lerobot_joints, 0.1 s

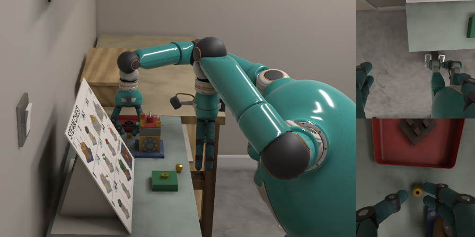R joints 114 72 -74 94 99 -92 -142, 555 -242 29, -1 0 -100, -99 -17 1, 22, tips 0 -20 145, 12 19 147, -12 19 147. L joints 143 106 -67 125 -48 113 -30, 316 310 220, 0 -1 -100, 0 -100 1, 126, tips 0 75 145, 12 -74 147, -12 -74 147. Torso joints 352. Camera 350 1574 792, 2 -93 -36, -100 -4 4
{"right_j1.pos": 114.2, "right_j2.pos": 72.0, "right_j3.pos": -74.3, "right_j4.pos": 93.8, "right_j5.pos": 99.0, "right_j6.pos": -91.9, "right_j7.pos": -141.7, "right_grip.pos": 17, "right_thumb_x.pos": 0.0, "right_thumb_y.pos": -20.4, "right_thumb_z.pos": 145.4, "right_index_x.pos": 11.5, "right_index_y.pos": 18.7, "right_index_z.pos": 146.7, "right_middle_x.pos": -11.5, "right_middle_y.pos": 18.8, "right_middle_z.pos": 146.7, "left_j1.pos": 142.5, "left_j2.pos": 106.0, "left_j3.pos": -67.2, "left_j4.pos": 125.0, "left_j5.pos": -48.4, "left_j6.pos": 113.4, "left_j7.pos": -29.7, "left_grip.pos": 100, "left_thumb_x.pos": 0.0, "left_thumb_y.pos": 75.1, "left_thumb_z.pos": 145.4, "left_index_x.pos": 11.5, "left_index_y.pos": -74.0, "left_index_z.pos": 146.6, "left_middle_x.pos": -11.5, "left_middle_y.pos": -74.0, "left_middle_z.pos": 146.6, "t1.pos": 352.2}

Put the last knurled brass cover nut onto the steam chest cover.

{"right_j1.pos": 113.4, "right_j2.pos": 71.9, "right_j3.pos": -74.4, "right_j4.pos": 94.3, "right_j5.pos": 98.4, "right_j6.pos": -91.0, "right_j7.pos": -141.4, "right_grip.pos": 18, "right_thumb_x.pos": 0.0, "right_thumb_y.pos": -20.5, "right_thumb_z.pos": 145.2, "right_index_x.pos": 11.5, "right_index_y.pos": 19.1, "right_index_z.pos": 146.8, "right_middle_x.pos": -11.5, "right_middle_y.pos": 19.1, "right_middle_z.pos": 146.9, "left_j1.pos": 142.5, "left_j2.pos": 106.1, "left_j3.pos": -67.2, "left_j4.pos": 125.0, "left_j5.pos": -48.4, "left_j6.pos": 113.4, "left_j7.pos": -29.7, "left_grip.pos": 100, "left_thumb_x.pos": 0.0, "left_thumb_y.pos": 75.1, "left_thumb_z.pos": 145.4, "left_index_x.pos": 11.5, "left_index_y.pos": -74.0, "left_index_z.pos": 146.6, "left_middle_x.pos": -11.5, "left_middle_y.pos": -74.0, "left_middle_z.pos": 146.6, "t1.pos": 352.2}
